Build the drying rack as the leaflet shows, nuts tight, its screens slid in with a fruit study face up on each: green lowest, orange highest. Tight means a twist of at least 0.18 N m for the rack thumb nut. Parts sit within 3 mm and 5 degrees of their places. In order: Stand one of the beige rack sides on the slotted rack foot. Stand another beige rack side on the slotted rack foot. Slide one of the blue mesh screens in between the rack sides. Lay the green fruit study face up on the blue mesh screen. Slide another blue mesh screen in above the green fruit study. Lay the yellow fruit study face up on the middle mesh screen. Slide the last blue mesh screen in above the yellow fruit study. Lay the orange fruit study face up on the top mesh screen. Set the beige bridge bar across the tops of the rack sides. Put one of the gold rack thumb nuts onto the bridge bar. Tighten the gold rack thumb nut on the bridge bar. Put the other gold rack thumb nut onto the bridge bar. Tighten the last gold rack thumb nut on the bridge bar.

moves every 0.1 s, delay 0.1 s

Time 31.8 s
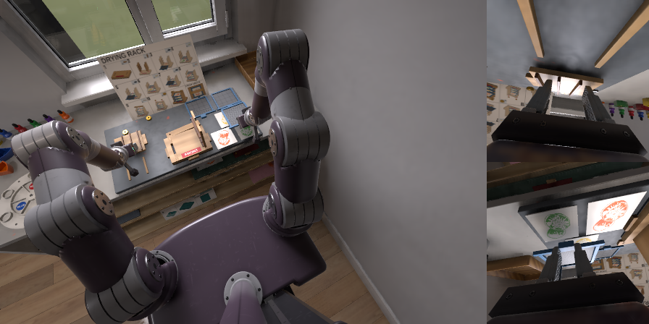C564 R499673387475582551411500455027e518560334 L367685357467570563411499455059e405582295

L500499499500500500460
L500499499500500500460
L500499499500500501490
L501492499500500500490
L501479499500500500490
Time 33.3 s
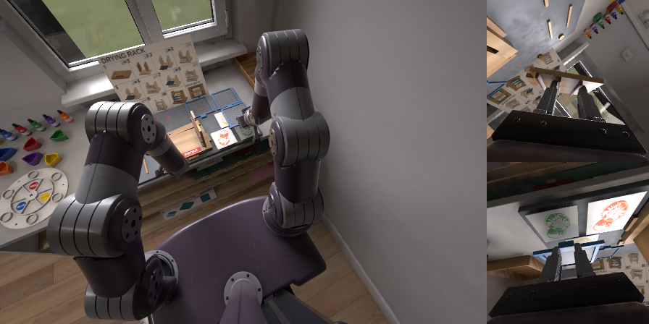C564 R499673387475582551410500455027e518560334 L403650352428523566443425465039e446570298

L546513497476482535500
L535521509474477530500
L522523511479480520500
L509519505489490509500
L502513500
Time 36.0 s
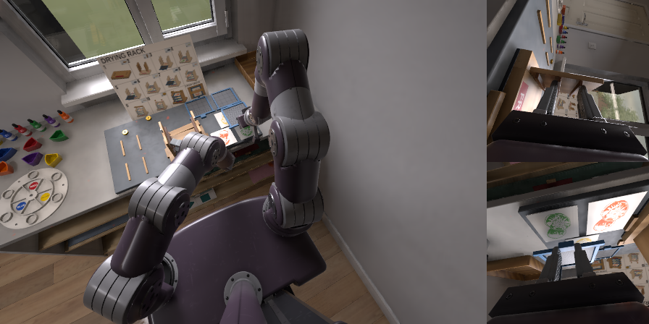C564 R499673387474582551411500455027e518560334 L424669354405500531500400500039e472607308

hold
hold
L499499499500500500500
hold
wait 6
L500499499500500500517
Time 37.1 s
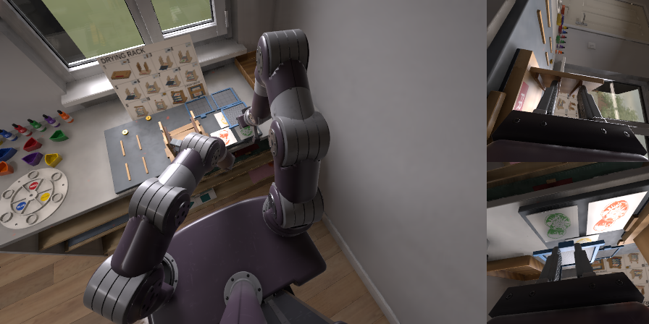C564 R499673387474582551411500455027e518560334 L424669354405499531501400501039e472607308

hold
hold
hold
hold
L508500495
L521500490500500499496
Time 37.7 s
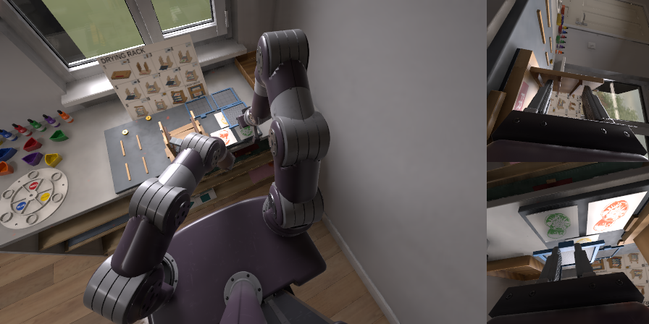C564 R499673387474582551411500455027e518560334 L425669354405499530501400501056e472607308

R499499481 L521490492509508496500
R497500455500500500500 L510474498524519492496
R494501437 L501463501533526486500
R493502432499500499500 L499460501533529481496
R493503433 L499460500530528476500
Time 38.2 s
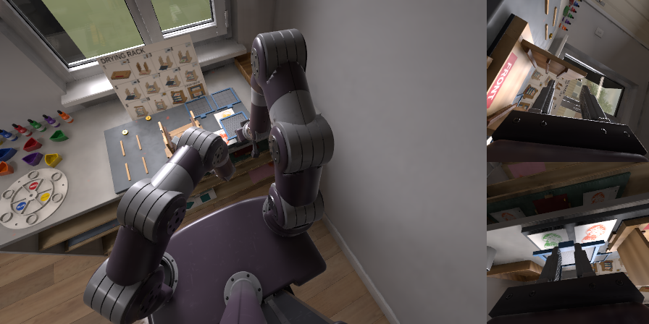C564 R497673368475582551410500456027e515558329 L431658353418497557482407468044e475596303

R492503433498500500500 L498460499526527470496
R482503438 L494463493523524465500
R467503446e451504464 L486468485519520462496
R453503456499499500500e447503454 L479477478516515459500
R443503466e453501452 L474488472513511455496
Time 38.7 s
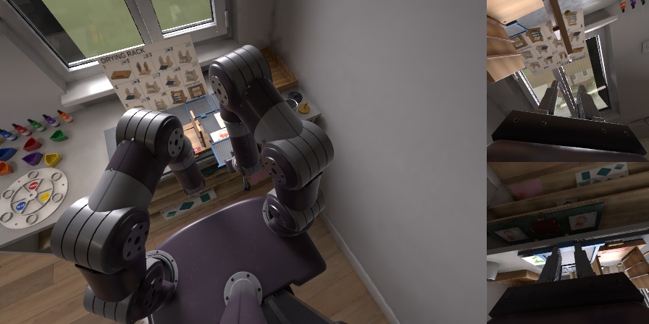C564 R487675337476583550410500456027e498558316 L428639349450504587421457457036e460570294

R454502478 L472497471510506453500
R477501489 L472502471507501452500
R495500497499500501500 L474507472505498453500
L476512473503495453500e459489482
L480519477503493453500e460498489
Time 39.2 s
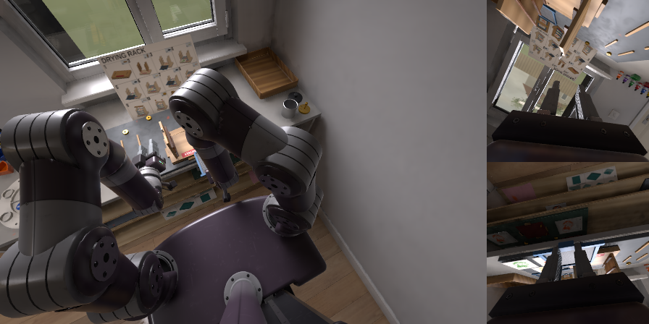C564 R473676330476584549410500456027e485559302 L415640333468525591418541460032e437558282

Re500500501 L484527482502493452497e459508496
L490533488501493452500
L496535492500494452500
L501536494499495453500
L502536495497495453500
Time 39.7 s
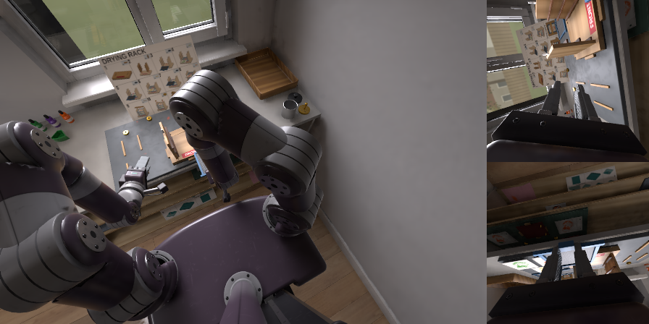C564 R473677330476584549410500456027e485560302 L409655326484541590477587457029e415563279

L502526497497496465500
L501511498498499483500
hold
hold
L502499500500500501500
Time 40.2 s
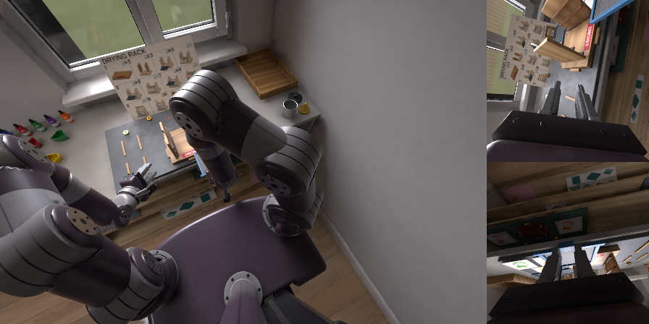C564 R473677330476584549410500456027e485559302 L410666324502546589524586455029e403571278

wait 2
R501499500
hold
L501499499
R501499500
hold
R497499497
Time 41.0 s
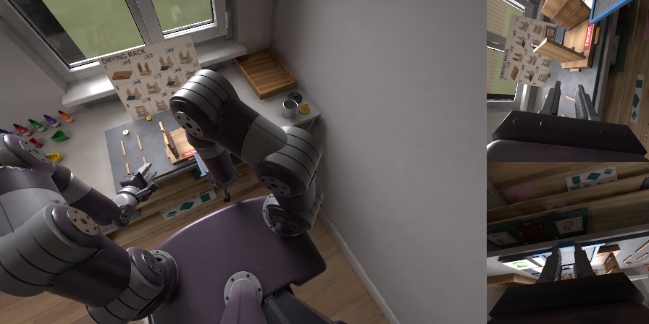C564 R473677330476584549410500456027e485559302 L410666324502546589523586455029e404571279

R483500489
R469500483499499500500
R463500486
R467500495500499501500
R476501511
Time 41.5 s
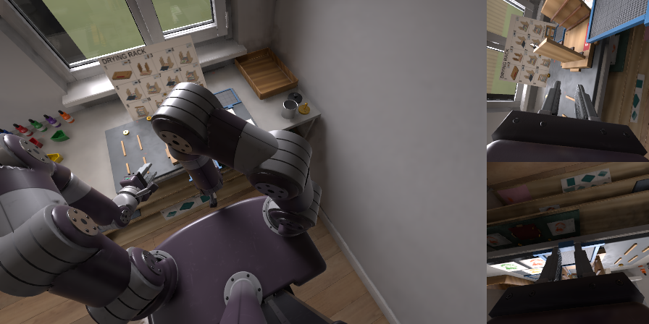C564 R460677325476584549410500456027e480560295 L410666324502546589524586455029e404571279

R483501526501499501500
R485501532502500501500
R485501533
R486501532502500501500
R486500531
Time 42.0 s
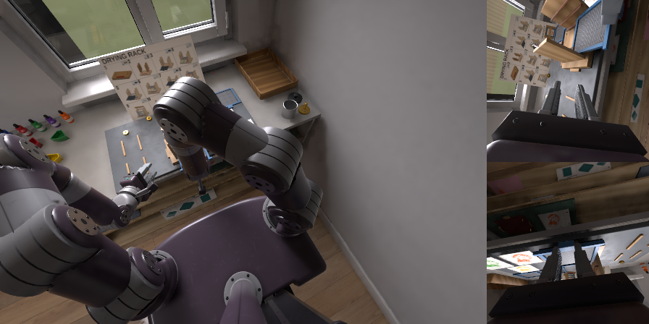C564 R450679339475583550410500455027e477563302 L410666324502546589523586455029e404571278

R488500527502500501500
R491500521
R494500516501500501500
R495499512
R498499506
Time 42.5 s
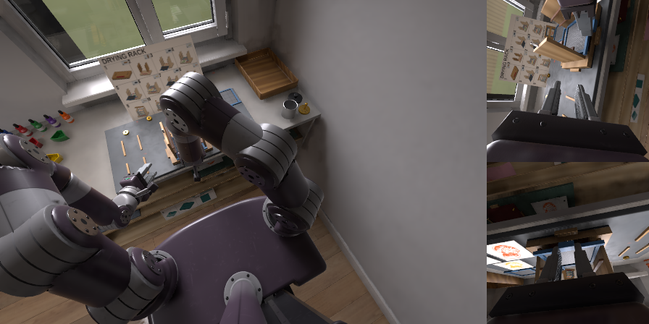C564 R444679351474582551411500455027e477566309 L410666324502546589523586455029e404571278

hold
hold
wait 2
R500499501
R499499502
R499499502
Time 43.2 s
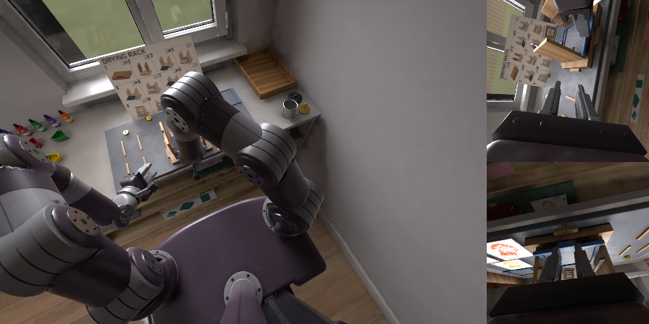C564 R444679352474582551411500455027e477566310 L410666324502546589523586455029e404571278

R500499501500500500515
hold
hold
hold
R502499497
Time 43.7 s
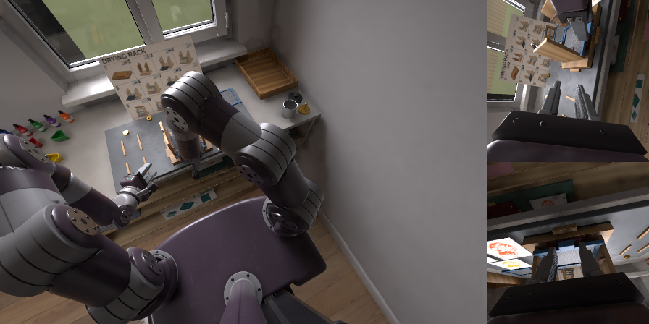C564 R443679353474582551411500455042e477567310 L410666324502546589523586455029e404571278

R508495486
R516492478501499501492 L505499500500500501500
R528490491507492503500 L527498505499504504500
R538491510511484506493 L551498511499508508500
R543493518510481505500 L563499517499510509500
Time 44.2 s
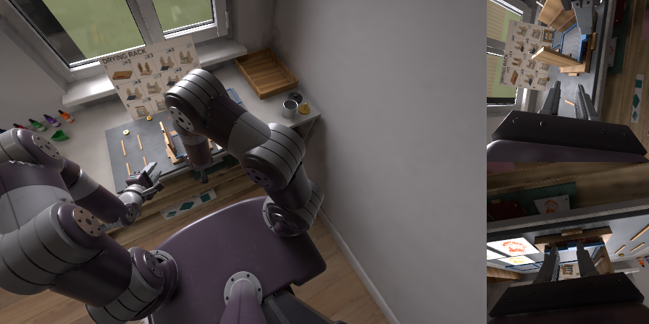C564 R452676349467577554415500448027e481564309 L418666327504547588519586453029e408571282

R544493519508483503492 L564500521499510508500
R543493519507485500500 L560501522500509506500
R542494520506486499492 L559502523502508504500
R539497526505486499500 L559503525502507503500
R534500532506485498496 L559503526502505502500
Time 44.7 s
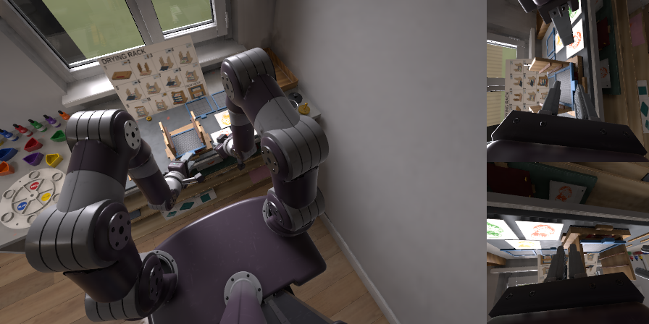C564 R473673359449569551434506425011e502564325 L449667339512548587500588452029e440571294

R527503537508481497500 L558502526503502500500
R520504540510477496495 L557502526503500499500
R516505541511473493500 L557503525502499497500
R515507541512470489500 L556503526501497496500
R515508541510467485500 L555505528501494494500
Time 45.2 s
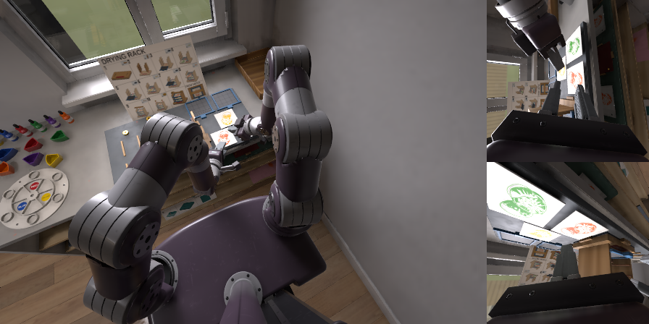C564 R485676381435567537471524407000e523570339 L480669354514544589500590455029e467575295

R515508539507465482500 L551508530500492493500
R516509538504465479500 L542515535499489492500
R516510535502467478500 L531521538499487492500
R511513522500478484500 L518516526499491494500
R504516507500492493500
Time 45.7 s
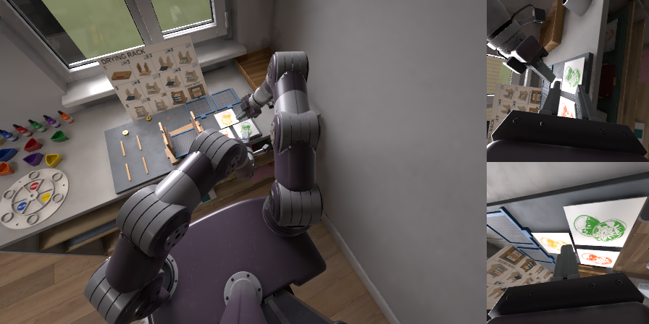C564 R494681401447585506539531413000e526580350 L502677373502543590519588457029e485588295

R499510497
hold
L499499500
L499500501500499500500
hold
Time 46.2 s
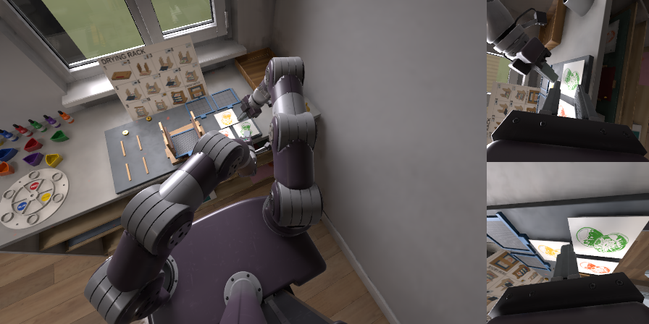C564 R494685402450586505542529414000e525585352 L502678374502544590521588457029e486590296

hold
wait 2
R499499498
R498499498 L499499499
R498498498
hold
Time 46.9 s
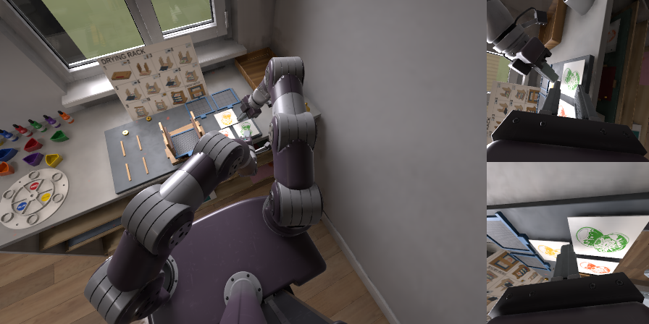C564 R494685402450586505542529414000e525584352 L502678374501544590521588457029e486590296

L499498499
hold
R500500498
R500502497500500499500
R499503497
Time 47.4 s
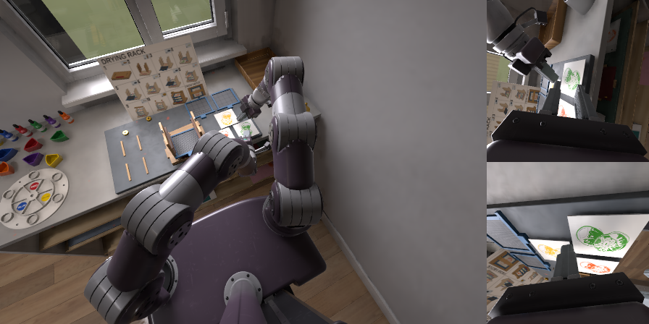C564 R494685402450586504542529414000e525584352 L502678374501544590521588457029e486590296

R499504497
R499504497499500500500
R499503497
R499502498
R500503498
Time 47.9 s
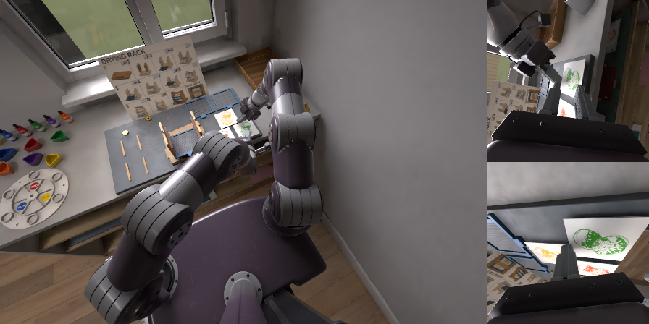C564 R493688401450587503543528414000e525586352 L502678374501544590521588457029e486590296

R500503498
R500503498
R499502499
R500499499
hold
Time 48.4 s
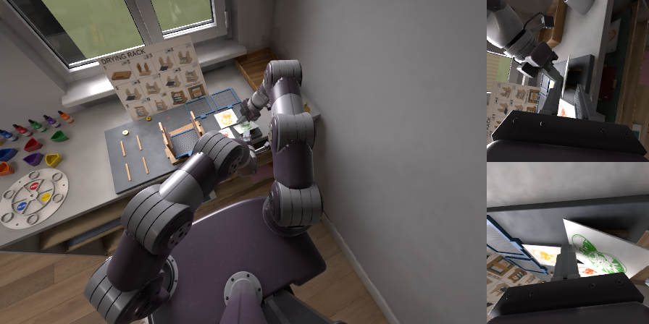C564 R493690401450587504543528414000e525587353 L502677374501544590521588457029e486590296

hold
hold
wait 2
R499499499 L499500509499500499500
L499501520497501499500
L499503522
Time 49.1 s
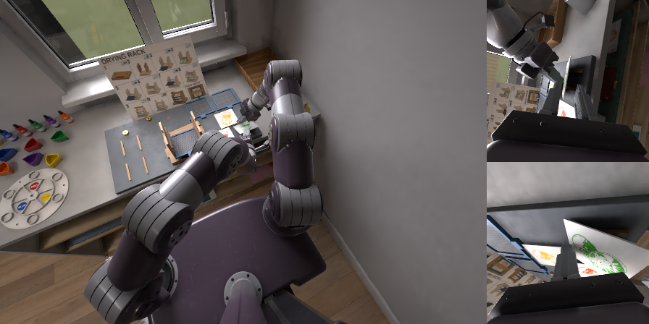C564 R493689401450587504543528414000e525587353 L502678377502545589522587456029e486590296

L500504518
L500506515499500499500
L500506512
L500503507
hold
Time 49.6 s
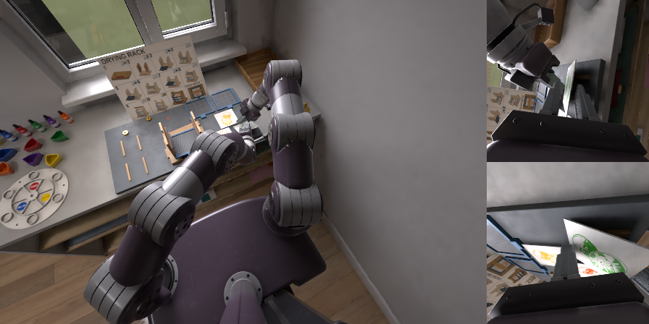C564 R493689400450587504543528414000e525587353 L502681386502547588522586454029e483596300

hold
L499499498500500500471
hold
hold
L500499499
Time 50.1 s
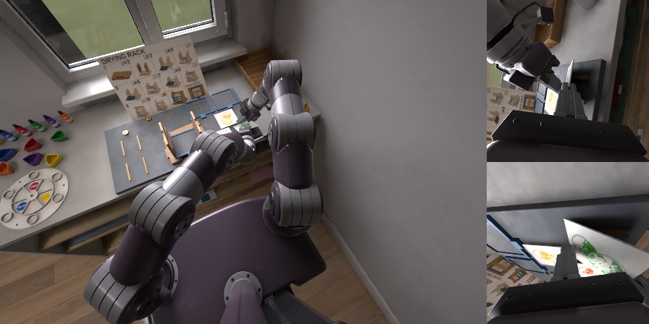C564 R493689400450587504543528414000e525587353 L502681386502547588522586454001e483596301

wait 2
R500477504
R497459509501502501510 L500497498
R486467509504512509500 L501488493
R474485506507523517520 L501478485
R471495505508530520500 L492475470501500501500
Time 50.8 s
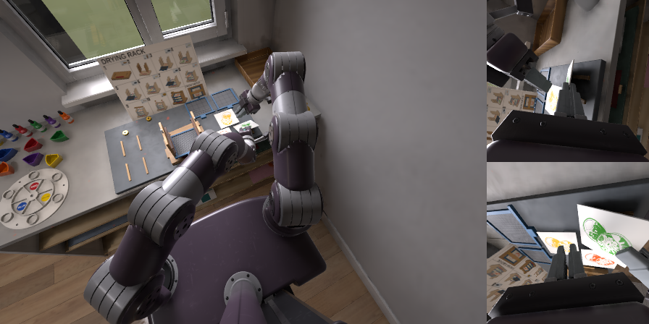C564 R491679403446584509535532412010e525580350 L502679385502547588522586454001e483594300

R471497504507531519510 L482477456
R472498504505530516500 L476479448501500500500
R473499503503530514509 L472481448502500500500
R474500502500529512500 L466485453
R475500502496527510507 L460489459501499501500
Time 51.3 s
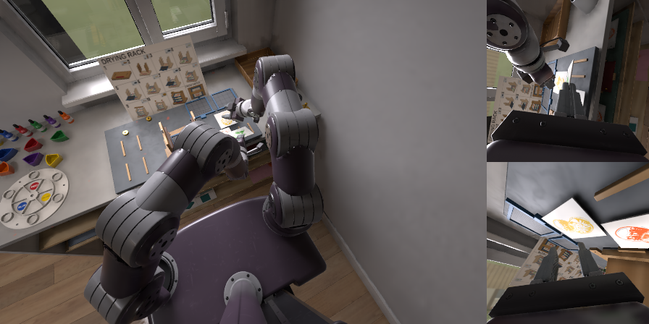C564 R475677406439562549473542414039e516580346 L494668363503545589521587455001e481576291

R474501501492526508500 L452494466
R473502500488526507500 L445497471
R473503499485525507500 L443499473
R473503498483525507500 L442499474
R475503496481524506500e484499493 L444499475e454502512
